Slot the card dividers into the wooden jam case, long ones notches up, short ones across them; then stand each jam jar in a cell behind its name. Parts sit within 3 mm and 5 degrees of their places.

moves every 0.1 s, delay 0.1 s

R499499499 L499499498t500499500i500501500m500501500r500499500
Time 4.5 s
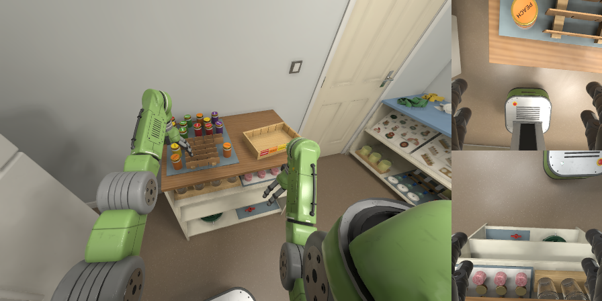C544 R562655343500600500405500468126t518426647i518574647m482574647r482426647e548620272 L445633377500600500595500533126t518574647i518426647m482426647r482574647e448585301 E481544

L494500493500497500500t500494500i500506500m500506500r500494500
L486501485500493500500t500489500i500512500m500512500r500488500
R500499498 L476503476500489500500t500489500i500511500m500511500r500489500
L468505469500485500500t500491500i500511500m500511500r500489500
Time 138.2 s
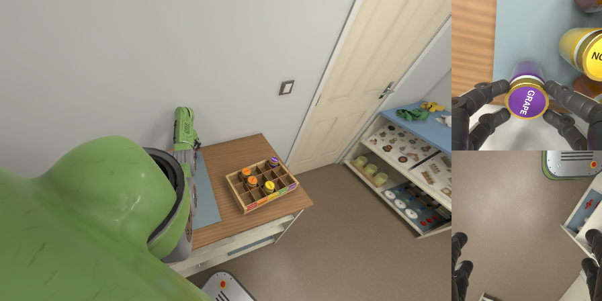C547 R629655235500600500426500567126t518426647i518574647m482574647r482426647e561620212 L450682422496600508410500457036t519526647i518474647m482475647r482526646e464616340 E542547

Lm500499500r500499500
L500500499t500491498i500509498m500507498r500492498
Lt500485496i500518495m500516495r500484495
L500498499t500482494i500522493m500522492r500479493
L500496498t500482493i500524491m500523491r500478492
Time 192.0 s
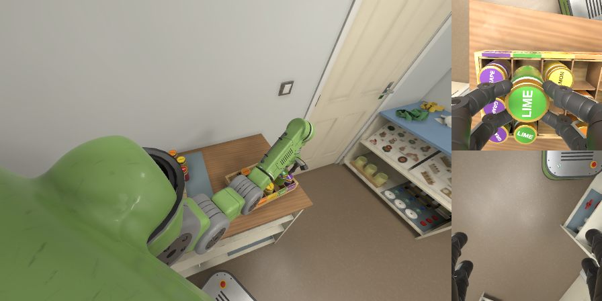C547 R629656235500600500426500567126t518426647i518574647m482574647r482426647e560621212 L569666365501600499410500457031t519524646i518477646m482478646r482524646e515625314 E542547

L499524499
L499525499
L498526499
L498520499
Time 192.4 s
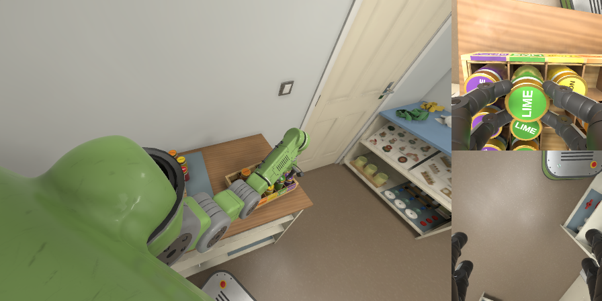C547 R629656235500600500426500567126t518426647i518574647m482574647r482426647e560621212 L569677365501600499410500457031t519524646i518477646m482478646r482524646e514630313 E542547

L499512499
L499504500
L499501499t499487496i501519494m501517494r501482494
Lt500496499i500506499m500506499r500494499
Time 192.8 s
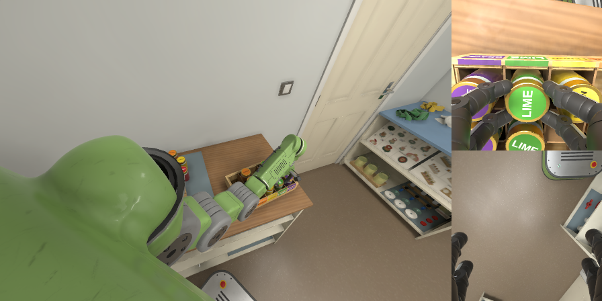C547 R629656235500600500426500567126t518426647i518574647m482574647r482426647e560621212 L569683365501600499410500457031t519524646i518477646m482478646r482524646e513631313 E542547

Lt500501500i500499500m500499500r500501500
Lt500501500m500499500r500501500
Lt500501500i500499500m500499500r500501500
Lt500502500i500499500m500499500r500501500
Lr500501500
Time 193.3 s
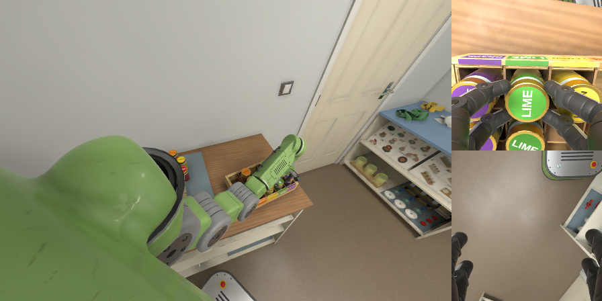C547 R629656235500600500426500567126t518426647i518574647m482574647r482426647e561621213 L569682365501600499410501457037t519527647i518474647m482475647r482526646e513631313 E542547

Li500499500m500499500
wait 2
L499484499m500500499r500501499
L495471500t500501499i500498499m500498499r500504499
L476473502t500503500i500496500m500495500r500504500
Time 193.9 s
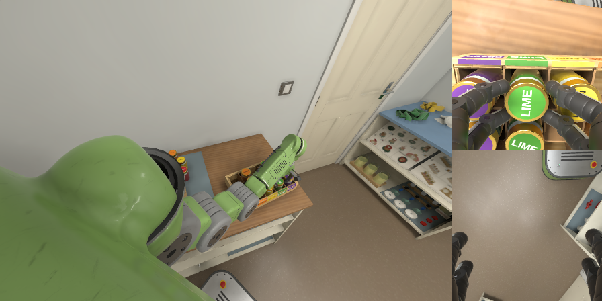C547 R629656235500600500426500567126t518426647i518574647m482574647r482426647e560621212 L569678365501600500410501457039t519528647i518473647m482474646r482527646e513629313 E542547

L455485504i500496500
L443493505r500502501
L441497506t499501500
L441499505
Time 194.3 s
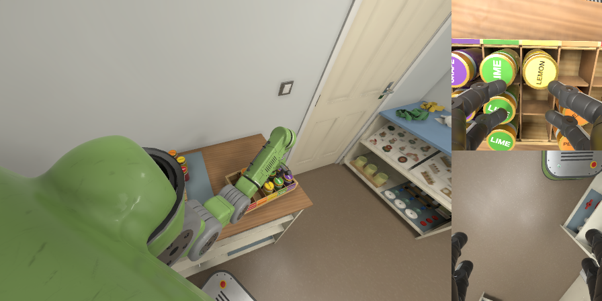C547 R629656235500600500426500567126t518426647i518574647m482574647r482426647e561621213 L551673367502600500410502457045t519531647i518469646m482469646r482531646e501634310 E542547

L442500505
L443501505
L443501505
L442501505
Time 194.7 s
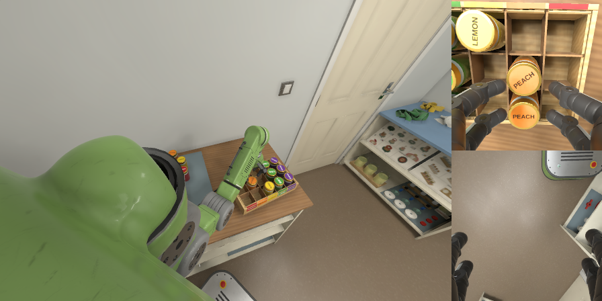C547 R629656235500600500426500567126t518426647i518574647m482574647r482426647e561621213 L527673369502600500410502457046t518531647i518469646m482469646r482531646e490637305 E542547

L441501505
L441501505
L442501505
L442501505
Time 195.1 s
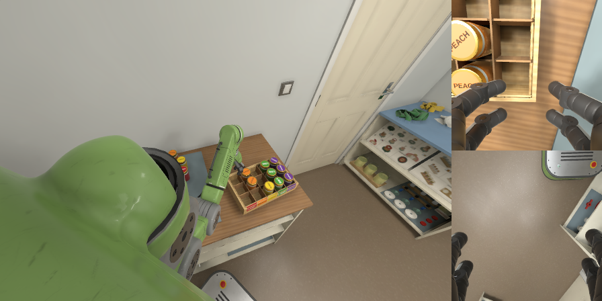C547 R629656235500600500426500567126t518426647i518574647m482574647r482426647e561621213 L503673372502600499410502457046t518531646i518469646m482469646r482531646e481637302 E542547

L442501505
L442501505
L443501505
L443501505501499502500
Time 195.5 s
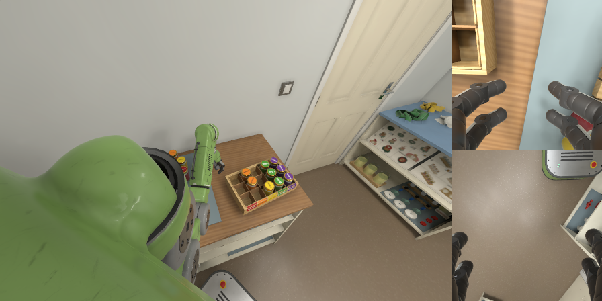C547 R629656235500600500426500567126t518426647i518574647m482574647r482426647e561621213 L479674374502600499410501457046t518531646i518469646m482469646r482531646e474636302 E542547

L442501505
L443500504500500501500
L443500505
L443500505
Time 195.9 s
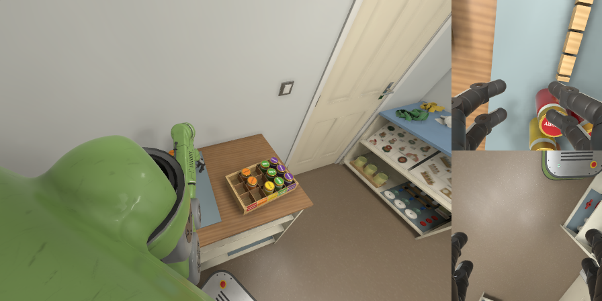C547 R629656235500600500426500567126t518426647i518574647m482574647r482426647e561621213 L454675376501600499410501456046t518531646i518469646m482469646r482531646e467635305 E542547

L443500504
L443500504
L443501504
L443500505
